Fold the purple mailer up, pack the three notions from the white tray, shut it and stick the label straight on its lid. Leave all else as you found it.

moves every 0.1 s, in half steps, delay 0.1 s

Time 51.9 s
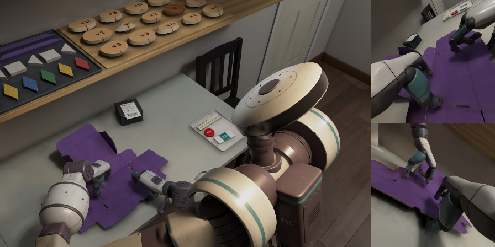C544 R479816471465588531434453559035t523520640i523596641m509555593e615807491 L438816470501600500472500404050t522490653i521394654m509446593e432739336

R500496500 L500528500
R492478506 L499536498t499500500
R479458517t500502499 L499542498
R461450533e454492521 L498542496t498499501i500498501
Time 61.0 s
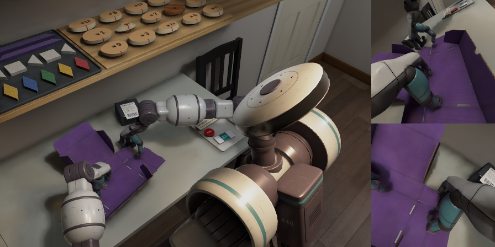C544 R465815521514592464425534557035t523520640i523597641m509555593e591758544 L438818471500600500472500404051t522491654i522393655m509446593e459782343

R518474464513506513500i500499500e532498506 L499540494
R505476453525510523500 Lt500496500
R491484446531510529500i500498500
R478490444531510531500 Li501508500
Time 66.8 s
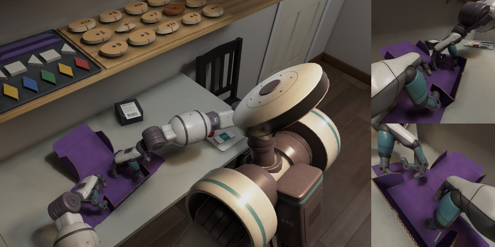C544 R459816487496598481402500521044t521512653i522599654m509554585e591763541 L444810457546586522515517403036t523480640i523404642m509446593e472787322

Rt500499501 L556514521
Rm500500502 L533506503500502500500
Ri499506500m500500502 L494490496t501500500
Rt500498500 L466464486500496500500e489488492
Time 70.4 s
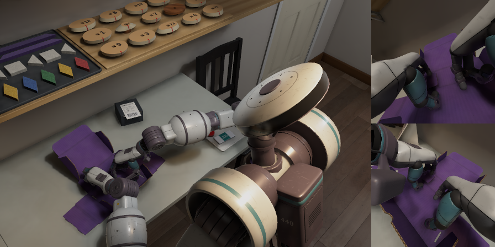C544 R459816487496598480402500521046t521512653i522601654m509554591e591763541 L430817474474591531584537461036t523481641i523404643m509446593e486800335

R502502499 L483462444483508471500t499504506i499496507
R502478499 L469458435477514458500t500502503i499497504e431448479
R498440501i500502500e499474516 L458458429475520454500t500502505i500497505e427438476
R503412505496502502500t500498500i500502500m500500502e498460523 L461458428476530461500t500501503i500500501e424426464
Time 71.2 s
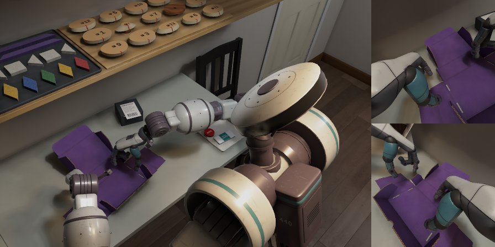C544 R461797491493596474403499523050t521509653i521607654m509554593e596755547 L424799451509599513569503428048t522488653i521394654m509446593e464777318

R553486601460512509500e614478517 L552476537497564526500
R551500602460512509500 L561500554490562530500
R541518600461510511500 L566506563489562532500t499500500
R533544596461508511500 L568510564489562532500
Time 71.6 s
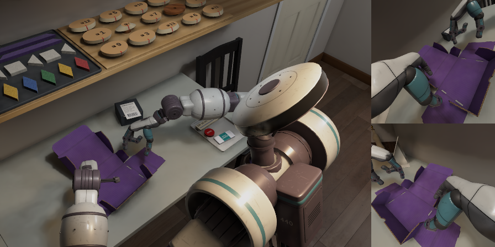C544 R472792510484586451405499531051t521509653i521607654m509554593e618750550 L434792457495599510529511405051t522490654i521393654m509446593e457769317

R524562588463506512500 L567510562488562530500
R517568579466506513500 L563516558490556530500
R510560560474504511500 L548542543493542521500
R506544539481502507500 L532568529496528513500
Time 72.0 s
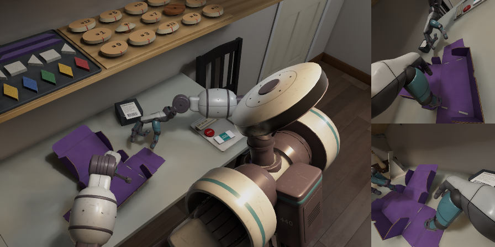C544 R477802528474568432407500536051t521509653i521607654m509554593e628756546 L447795470475597508483504401051t521491654i521393654m509446593e451770331

R503520519 L513578512498514505500
L504578503
L499570498
L502560499
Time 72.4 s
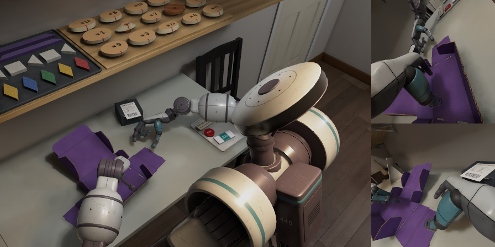C544 R478807533471561427407500536051t521509653i521607654m509554593e628761543 L451809474470595509470500404051t521491654i521393654m509446593e454775334

L500544500
L500530500
L500524500
L499530498
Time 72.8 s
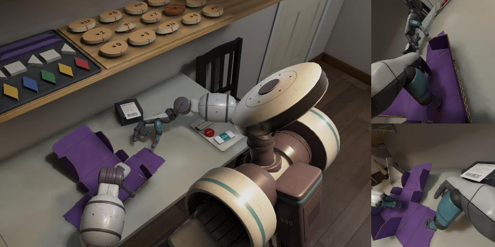C544 R478807533471562427407500536051t521509653i521607654m509554593e628761543 L451818474470595510471500404052t520491653i521393654m509446593e457777333

Lt503499500
R496504502 L495530498
Lt505499500
Lt506498501i502500501
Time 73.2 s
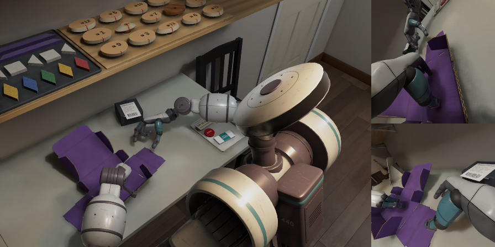C544 R478807533471562427407500536051t521509653i521607654m509554593e628761543 L452819474470595509471500404052t518492653i520394654m509446593e457777333

Ri500501500
Rt500492501i501511498m499502507 Lt507498501i503500501
Rt499476498i503529492m498519531
Rt499461489i506540484m497562546 Lt508498501
Rt502457478i507536482m498593531 Lt508497501
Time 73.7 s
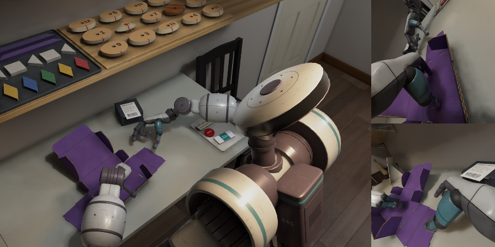C544 R478807533471562427407500536068t521500653i522619652m508557604e628761543 L452818474470595510471500404052t519492653i521394655m509446593e457777333

Rt499470480m499584506 Lt508497501
Ri503514490 Lt508497501
Rt502493493m500518493 Lt509497501
Rt502498497
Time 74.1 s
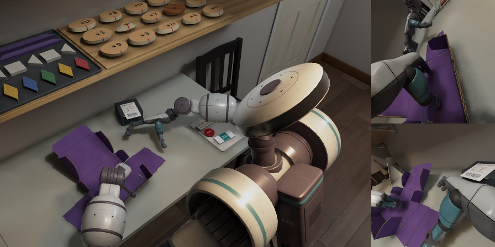C544 R478807533471562427407500536119t519458633i529656634m505654634e628761543 L452818474469595509471500404052t519491653i521393655m509446593e457777333

Lt509497500
R494504501498500501500 Lt510497500i502500500
R478508496496500502500 L496536500
R456516489492500502500 L497540499t510496501
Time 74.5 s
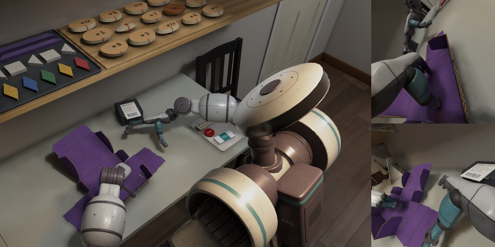C544 R478807533471561427407500536119t521456630i530660630m505660632e628762543 L452818474469595510470500404052t520491653i521393655m509446593e457777333

R431524479487502505500
R416532471483502506500e424546473 Lt511495501
R412532468483502506500
R416526466485502505500
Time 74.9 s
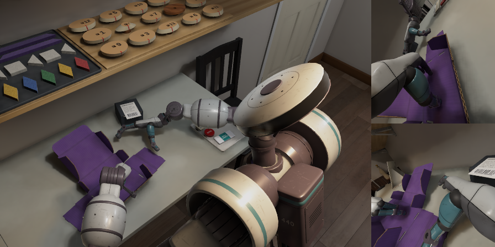C544 R466811528469554422407500537119t521456630i530660630m505660632e616769539 L452818474469595509470500404052t520492653i521393654m509446593e457777333

R433520455490502503500 Lt512495501
R451512447
R477506446501504502500e497504499 Li502500501
R501504448e521500503 Lt512494501
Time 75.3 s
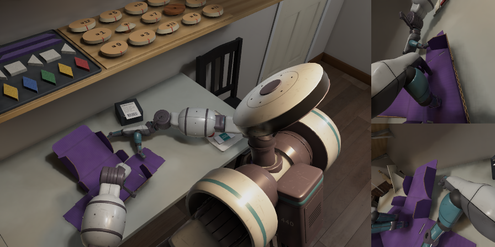C544 R452814519467547418407500537119t521456630i530660630m505660632e604776533 L452818474469595509470500404052t520492653i521393654m509446593e457777333

R524506459501504502500
R537504461501504502500 Lt513494501
R545508464
R545506464500502500500
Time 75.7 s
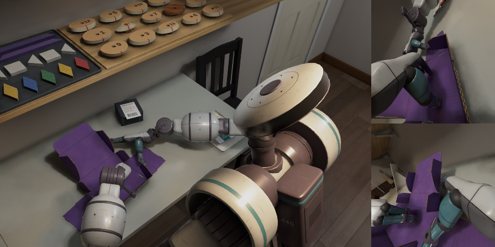C544 R456815508464547420408498540119t521456630i530660630m505660632e611776533 L452818474469595510470500405052t520491653i521393655m509446593e457777333

R543506465498502501500i500499500e549494504 Lt513494501
R541506466499502503500 Lt514494501
R539508462501504502500
R533508463501506502500i500498502
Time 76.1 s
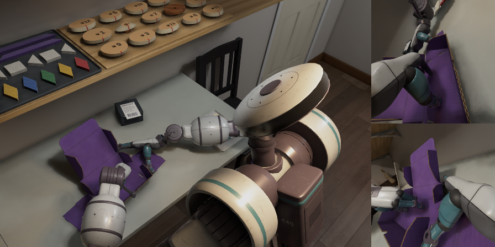C544 R466815501462547420409497542119t521456630i530661629m505660632e622775534 L452818474469595509470500405052t520491653i521393655m509446593e457777333

R514508470500512500500i500497503 Lt505496500i501503500m500500499
R498508479500516500500e508490507 Lt502492500i501508500m500500496
R489506483501516502500e510518484 Lt502487500i501513500
R488506481501516502500i501497503e516552452 L495540498t503487500i502511500m500500496
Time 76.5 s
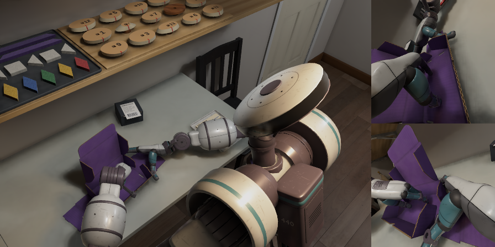C544 R470816495454547425414496550119t521456630i529661629m505660632e627772536 L452818474469595509470500405052t519492653i521394654m509446592e457778333

R487506484501516502500t500502501i501497502m500498502e518564437 Lt503491500i502506500m500500496
R489504492500512500500t501506504i501498501m500495505 Lt504493500i502504500m500500496
R487502497499506498500t502501501 Lt504494500i502503500m500500496
R489500501498504496500m500495505 Lt504495501i502502501
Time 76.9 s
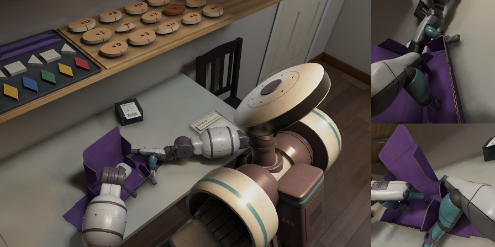C544 R469816492446546430419495559119t520456630i529661629m505658634e631782527 L452819474469595510471500404053t518493653i520395654m509446586e457778333

R488498504m500495505 Li501502501m500499500
R491498505499502498500m500495505 Lt504496501i502501501m500500502
R491496505499502498500t502500500m500494504 Lm500500503
R491498505500502496500t502503503i500497503m500498501 Lm500501504
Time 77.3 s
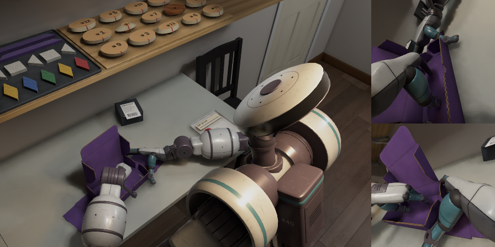C544 R468815493445546430420496560119t520456630i529661629m505652640e631783525 L452819474469595510471500404053t517492653i520394654m509445585e457778333

R491498505500504496500t501504503i500496503m501499499 Li501500500
R493496504t501505504i500496503 Lt504497500m500500503
R494496505499502498500i501497502m501498500
R492498506499502498500 Lt504497501
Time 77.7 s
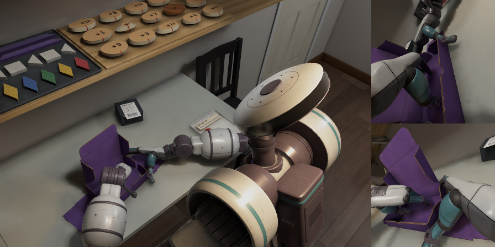C544 R468814493445547431421498562119t519458632i529658631m506651640e632785523 L452819474469595509471500404052t517492653i520394654m509446589e457778333

R492498506498502496500t502504503i501497503m500496503 Lt504497501m500500501
hold
Ri501497503m500496502
Rt501504503i501496503m500496502
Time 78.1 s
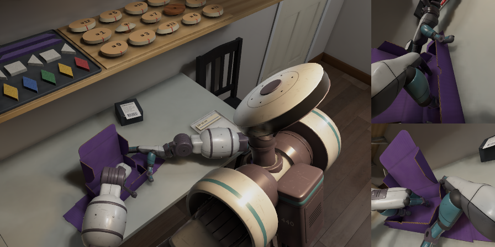C544 R468813494445547431422500562119t520460634i529657633m506649642e631785523 L452819474469595510471500404052t518493652i520394654m509446590e457778333

Rt501505503m500496502
Rm500495502
Rt500505503i501497502m500495502 Lm500500501
R494504510
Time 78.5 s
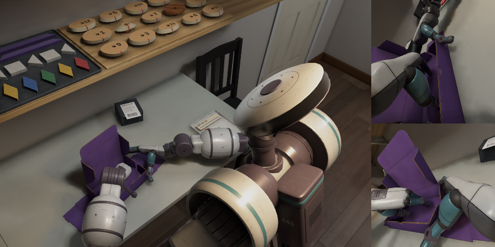C544 R468813494445547431422500562119t520461635i529655635m506648643e632785522 L452819474469595510471500404052t517493652i520394654m509446591e457778333

R494504519t500506504i501497502m500494502
Rt500507504i501497502
Rm500495502
Rt500507504
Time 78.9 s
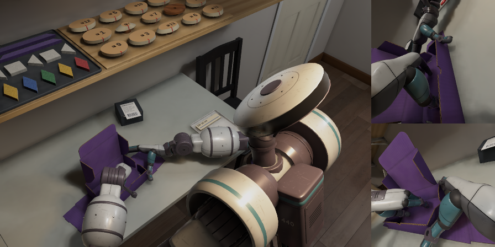C544 R468813495445546431422500562119t520462636i530652636m506645644e632784524 L452819474469595509471500404052t517492652i520394654m509446591e457778333

R493506508i500499501
hold
hold
hold
hold
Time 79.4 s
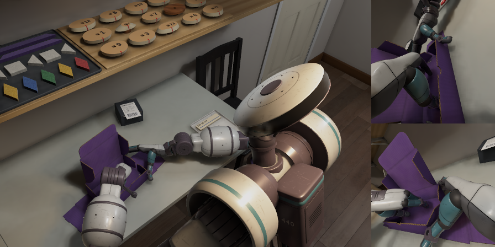C544 R468813495445547431422500562119t520463636i530651637m506645645e632783524 L452819474469595510471500404052t517492652i520394654m509446591e457778333

hold
hold
Rt501507504
Ri499500500m499495501
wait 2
R493506495
R492506484
R492506484i501500500
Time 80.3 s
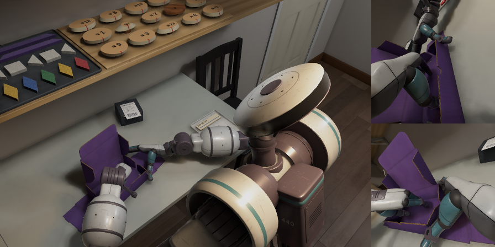C544 R468813495445547431421499562119t519465637i529652637m505646644e632783524 L452819474469595510471500404053t517493652i520394654m509446591e457778333

Rm501493502
Rm501491503
Rt502505503i500499500
hold
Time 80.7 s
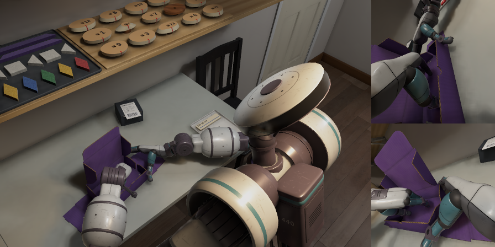C544 R468813494445547431422500562119t519466637i530652637m505647644e632784523 L452819474469595510471500404053t517493652i520395654m509446591e457778333

Rt503507504i500498501m501490503
Ri500498502m501489504
Rt503508505i500497502
Rt503508505m501488504
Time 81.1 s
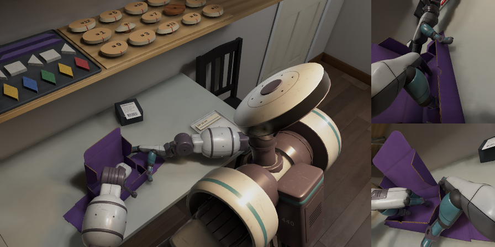C544 R469813494445547431421500562119t519466638i529650638m505646644e632784523 L452819474469595510471500404053t517493652i520395654m509446591e457778333

R488508495t503509505i499497501m501487504
R488508504t503509505
R489508514t503510505i499497501m501487504
R489506514499502498500t502511506m501487504
R491506509t500509504i501491505m500488503
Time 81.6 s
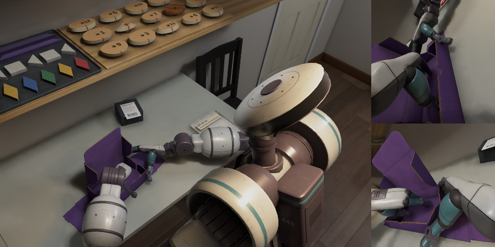C544 R468813495445547431422499562119t521469641i529647639m506644646e632784524 L452819474469595510471500404052t517492652i520394654m509446591e457778333

Rt499509504i501488507m500487504
Rt499511505i501488507m500486505
Rt499513505i500491505m499486505
Rt500514504i500490504m499484504 Le513510494
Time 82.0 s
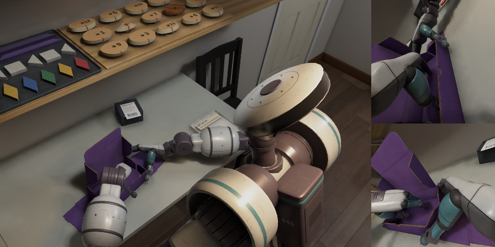C544 R468813496444547431422499563119t521477645i529639644m507638649e631784524 L452819474469595509471500404052t517492652i520394654m509446591e457778333

Rt500515504i500488505m499483504 Le530530496
Rt500517505i500487506m499483504 Le548548503
Ri500486506m499482504 Le561558505
Rt499517504i500484505 L493538499e565558510
